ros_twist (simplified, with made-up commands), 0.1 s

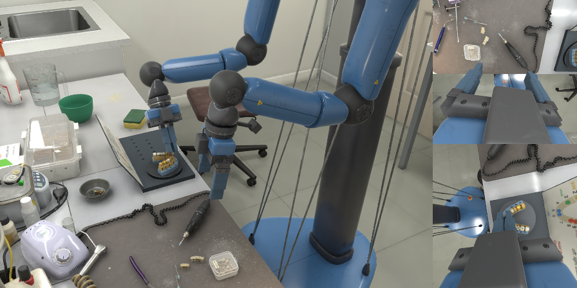R 469 -129 82, 0 56 -83, 100 -2 -1, 6. L 482 157 164, 17 -3 -98, -19 -98 0, 94. Base. Camera 795 811 716, -38 -76 -53, -89 45 -1

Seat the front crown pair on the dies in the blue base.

right_twist: {linear: {x: 0.004, y: -0.013, z: -0.010}, angular: {x: 0.00, y: 0.00, z: 0.00}}
right_gripper: {position: 0.000}
left_twist: {linear: {x: 0.000, y: 0.000, z: 0.000}, angular: {x: 0.00, y: 0.00, z: 0.00}}
left_gripper: {position: 0.094}
cmd_vel: {linear: {x: 0.000, y: 0.000}, angular: {z: 0.00}}
